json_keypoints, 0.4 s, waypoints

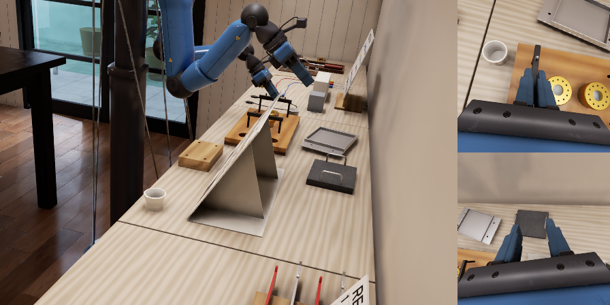R 490 -315 320, 74 6 -67, 8 -100 -1, 42. L 429 235 110, 67 -11 -73, -17 -99 0, 9. Base. Camera 376 -1604 603, -6 92 -38, 99 10 10
{"right": {"points": [401.4, -321.8, 400.7, 487.8, -283.6, 320.5, 492.5, -345.5, 320.0]}, "left": {"points": [348.1, 248.6, 197.8, 426.4, 220.8, 110.0, 431.3, 249.8, 110.1]}, "base": [0.0, 0.0, 0.000]}

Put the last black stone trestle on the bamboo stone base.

{"right": {"points": [401.2, -321.9, 400.9, 487.6, -283.7, 320.7, 492.3, -345.6, 320.2]}, "left": {"points": [347.7, 248.5, 188.9, 426.8, 225.0, 101.1, 430.2, 245.2, 101.2]}, "base": [-0.1, -0.1, 0.000]}
